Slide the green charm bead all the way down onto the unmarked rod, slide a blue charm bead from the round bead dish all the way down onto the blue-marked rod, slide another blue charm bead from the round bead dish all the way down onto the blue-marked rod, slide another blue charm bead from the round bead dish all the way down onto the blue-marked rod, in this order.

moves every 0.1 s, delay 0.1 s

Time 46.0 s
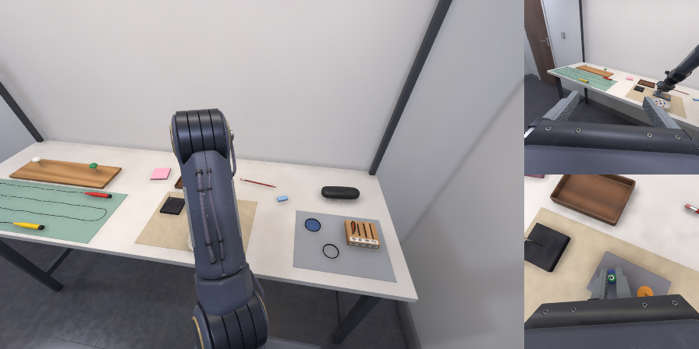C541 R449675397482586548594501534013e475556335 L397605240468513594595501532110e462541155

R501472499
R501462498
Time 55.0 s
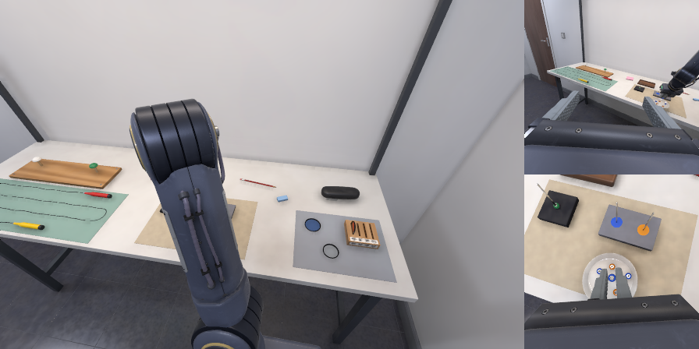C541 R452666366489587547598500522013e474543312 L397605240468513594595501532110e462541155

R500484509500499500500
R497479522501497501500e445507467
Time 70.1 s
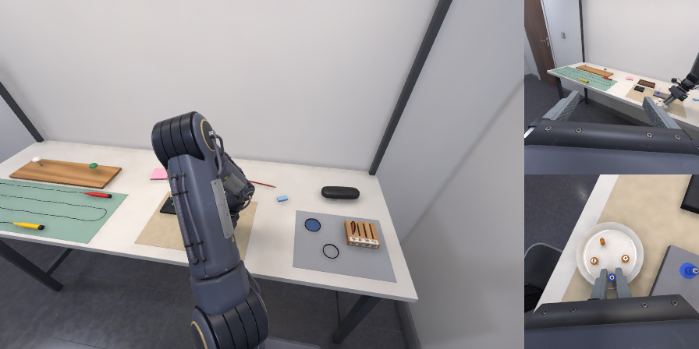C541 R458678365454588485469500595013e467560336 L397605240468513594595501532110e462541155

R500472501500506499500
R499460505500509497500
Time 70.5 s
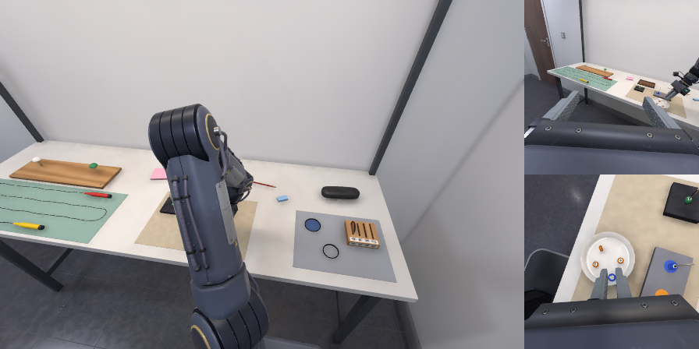C541 R458665367455589490480501598013e471552328 L397605240468513594595501532110e462541155

R494477520500529499500
R493486523500536501500
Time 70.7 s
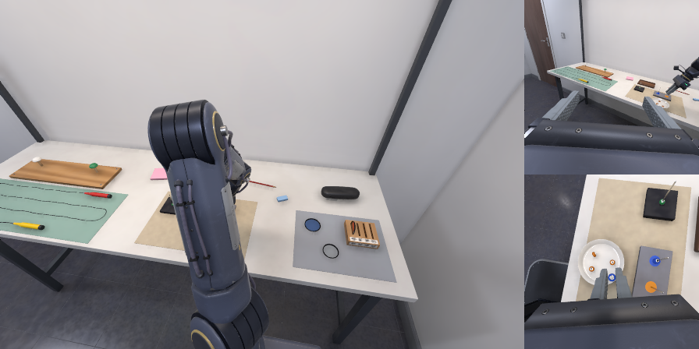C541 R457659371456590498497501600013e475547322 L397605240468513594595501532110e462541155

R492490527501543502500
R492494530502546501500
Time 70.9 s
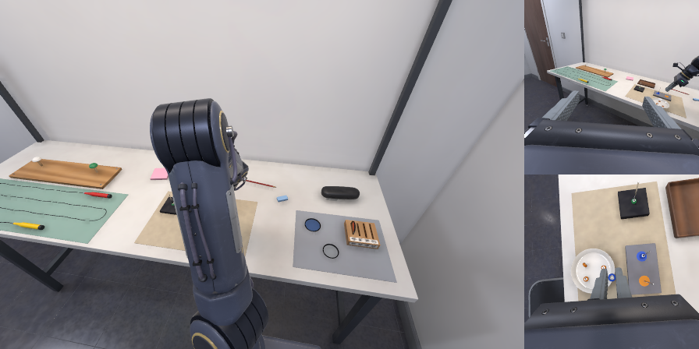C541 R455656376456589511526501596013e477545318 L397605240468513594595501532110e462541155

R491496533502546501500
R491498533501543501500
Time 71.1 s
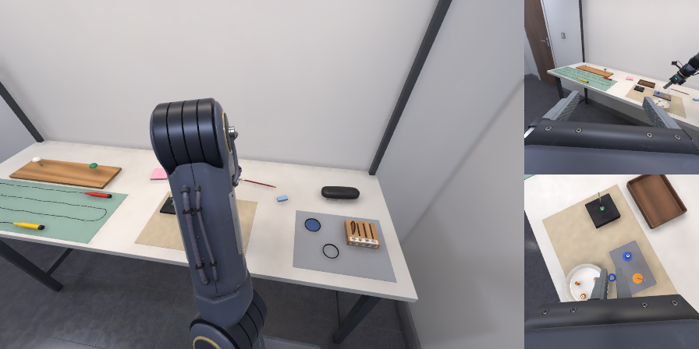C541 R453655383462589526558500582013e478544316 L397605240468513594595501532110e462541155

R492499531501540501500e457508497
R495500521502532501500e456509495
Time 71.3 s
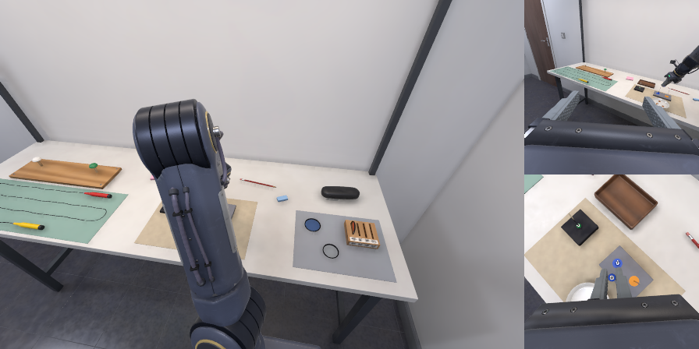C541 R451655390472588537580501560013e473545316 L397605240468513594595501532110e462541155

R497502513502523501500e464509495
R499508508501512501500e479509503
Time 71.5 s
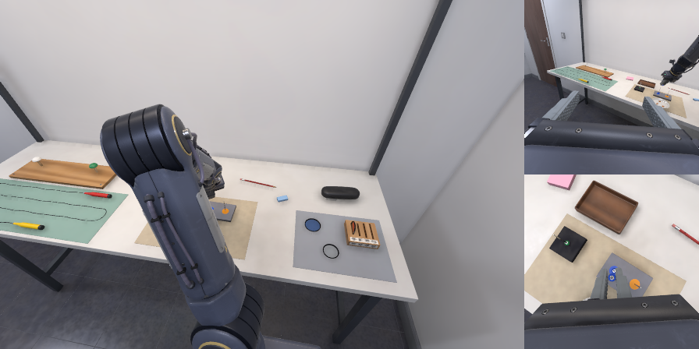C541 R450655394480588544591500541013e464547315 L397605240468513594595501532110e462541155

R499513507500504500500e491509510
R500509504e498505509
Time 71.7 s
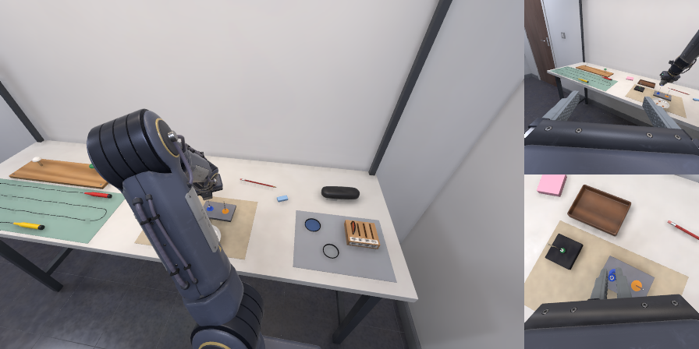C541 R450657396483587545594501535013e458549315 L397605240468513594595501532110e462541155

hold
hold
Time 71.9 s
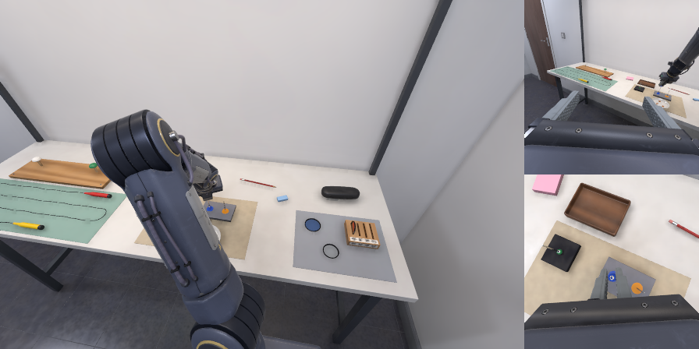C541 R450659397483588545594501534013e458550317 L397605240468513594595501532110e462541155

hold
hold
R501501500
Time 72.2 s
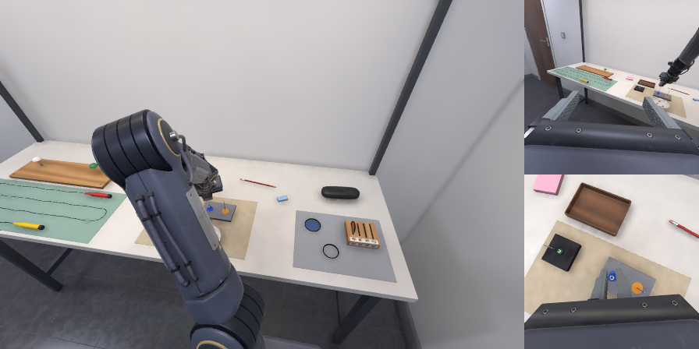C541 R450659397483588545594501535013e458550317 L397605240468513594595501532110e462541155

R502503500
R502503500
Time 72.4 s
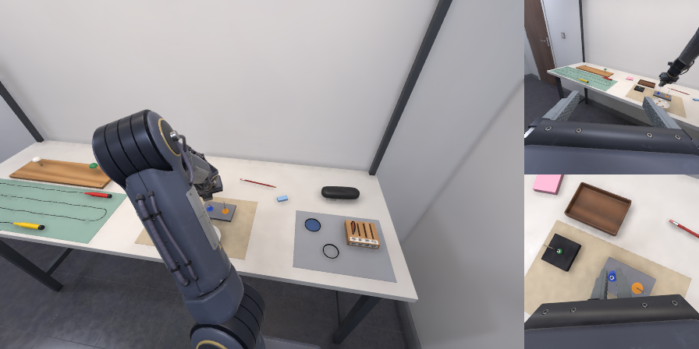C541 R450660397483588545594501535013e458550318 L397605240468513594595501532110e462541155

R501503499
R501504499
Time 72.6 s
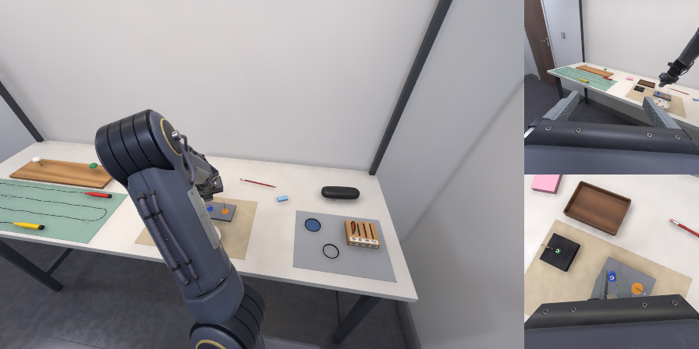C541 R450660397483588545594501535013e458551318 L397605240468513594595501532110e462541155

R501504499
hold
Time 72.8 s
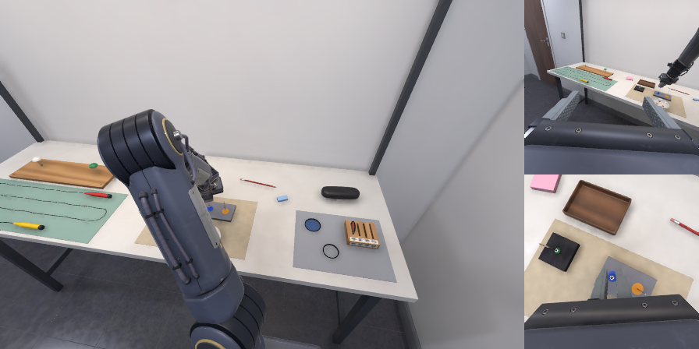C541 R450662397483588545594501535013e458551319 L397605240468513594595501532110e462541155

R501500499
hold
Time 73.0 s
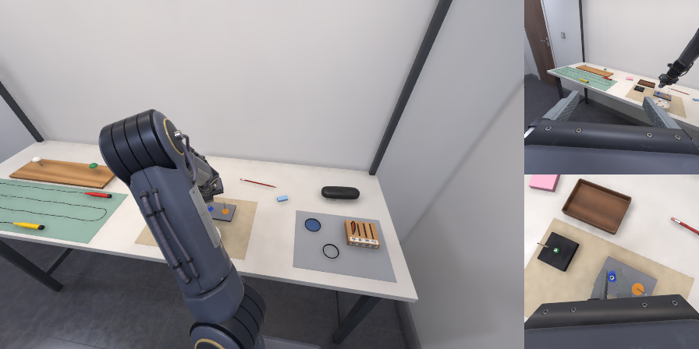C541 R450662397483588545594501535013e458551320 L397605240468513594595501532110e462541155

hold
R501506499
R501514499
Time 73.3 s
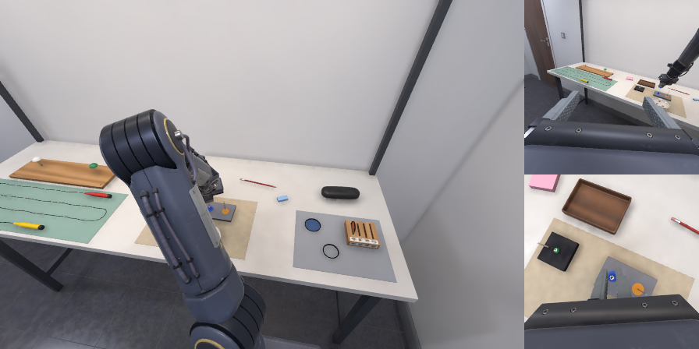C541 R450662397483588545594501535013e459551320 L397605240468513594595501532110e462541155

R501517500
R501515500
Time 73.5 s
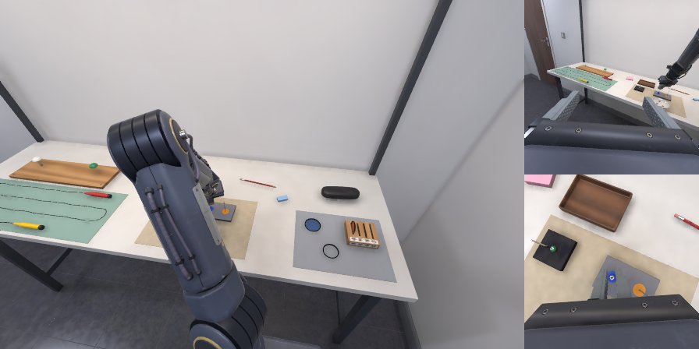C541 R450666397483588545594501535013e459552322 L397605240468513594595501532110e462541155

R501512499
R501509499500500500510
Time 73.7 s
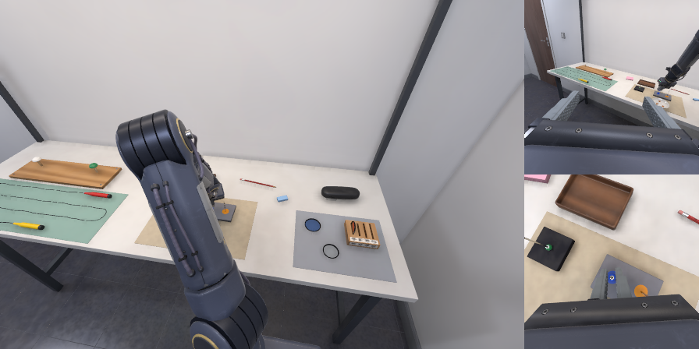C541 R450670397483588545594501535013e460554325 L397605240468513594595501532110e462541155

R501504499500500500509
hold
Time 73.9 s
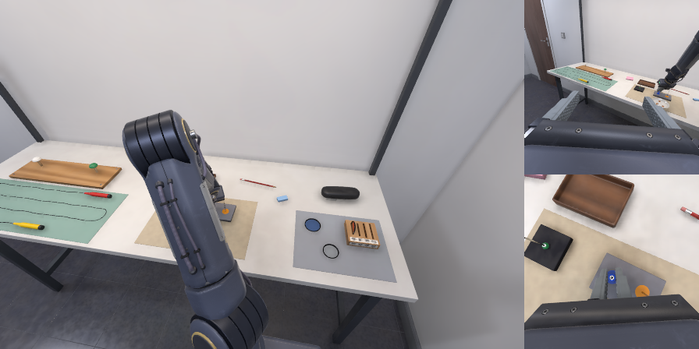C541 R450672397483588545594501535013e461555327 L397605240468513594595501532110e462541155

hold
hold
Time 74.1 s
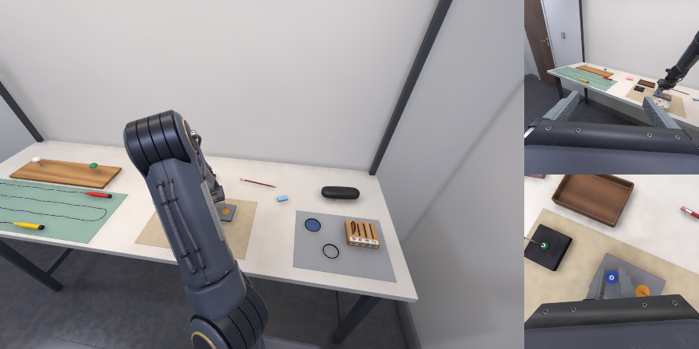C541 R450672397483588545594500535022e461555327 L397605240468513594595501532110e462541155

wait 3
R500488500
R501475499
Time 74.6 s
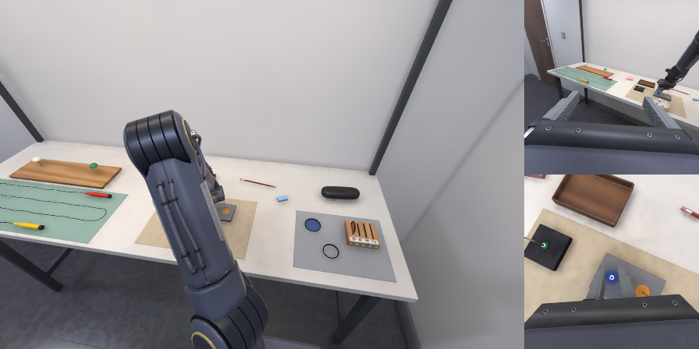C541 R450672397483588545594501535022e461555327 L397605240468513594595501532110e462541155

R501463497
R503458495500500500540
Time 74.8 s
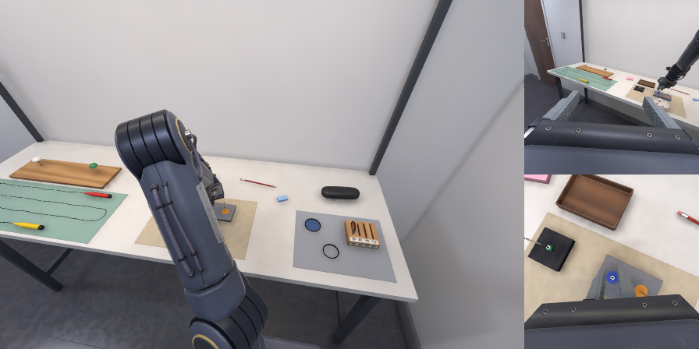C541 R450667397483588545594500535022e460553323 L397605240468513594595501532110e462541155

R505460489500500500540
R508465482500500500540
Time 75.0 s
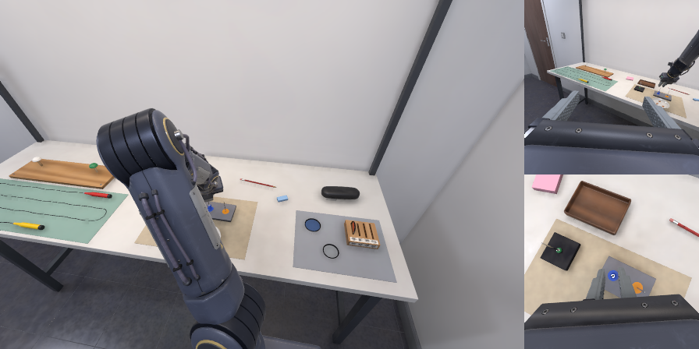C541 R450658396483588545594501535022e459549316 L397605240468513594595501532110e462541155

R508474481500500500540
R506485485500501500540
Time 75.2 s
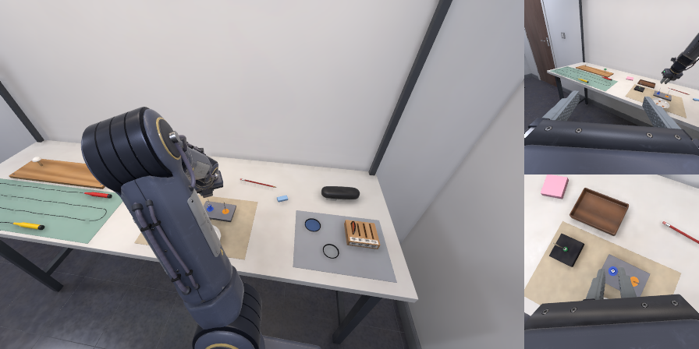C541 R452650393483588545594501535022e462545309 L397605240468513594595501532110e462541155

R504493492500501500536
hold
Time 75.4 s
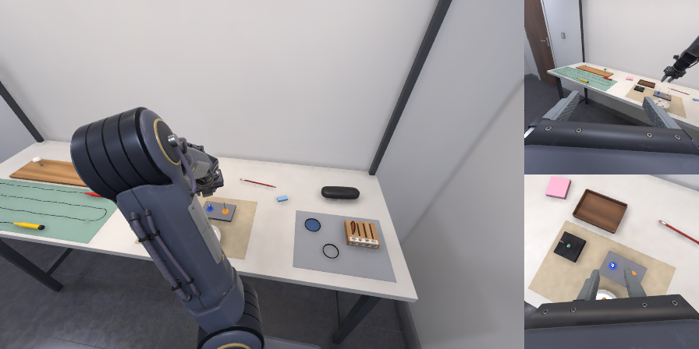C541 R453646389483588545594501535049e463543304 L397605241468513594595501532110e462541155

hold
hold
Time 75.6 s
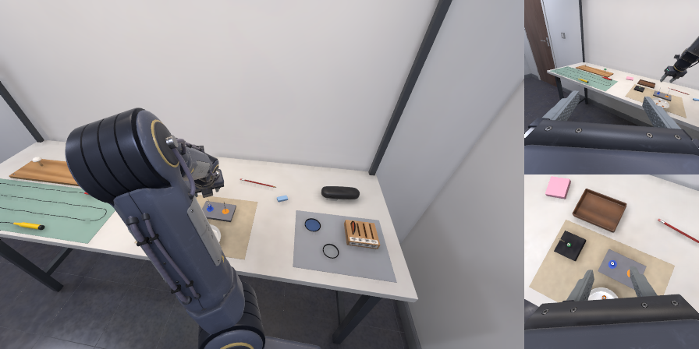C541 R453646389483588545594501534064e463543303 L397605240468513594595501532110e462541155

hold
hold
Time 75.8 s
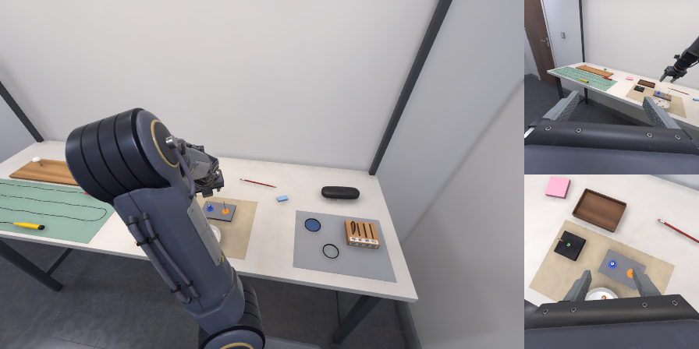C541 R453646389483588545594501534071e463543303 L397605240468513594595501532110e462541155

hold
hold
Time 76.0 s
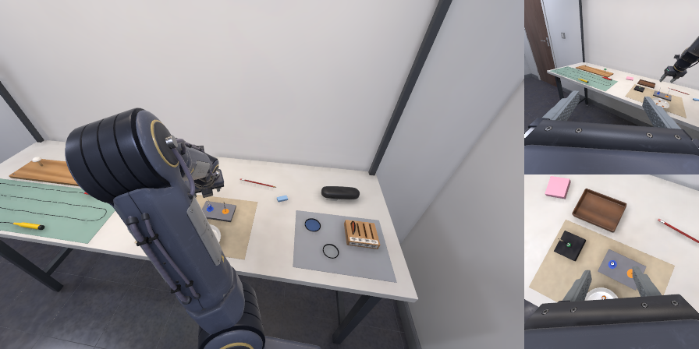C541 R453646389483588545594501534071e463543303 L397605240468513594595501532110e462541155

hold
hold
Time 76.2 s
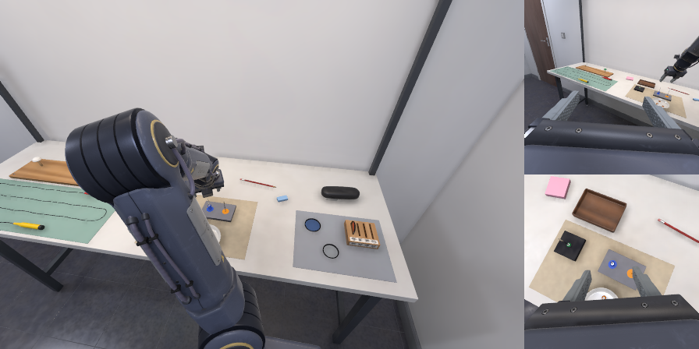C541 R453646389483588545594501534071e463543303 L397605240468513594595501532110e462541155

hold
hold
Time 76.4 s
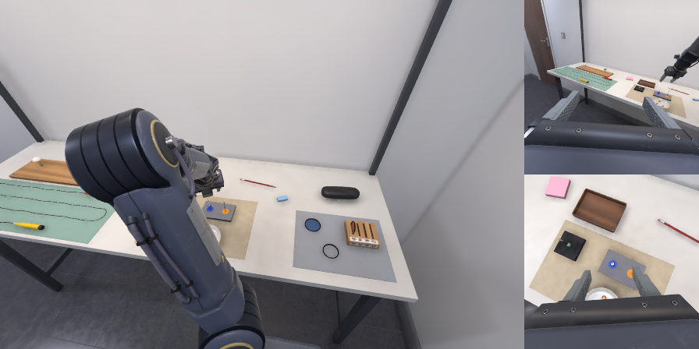C541 R453646389483588545594501534071e463543303 L397605240468513594595501532110e462541155

done
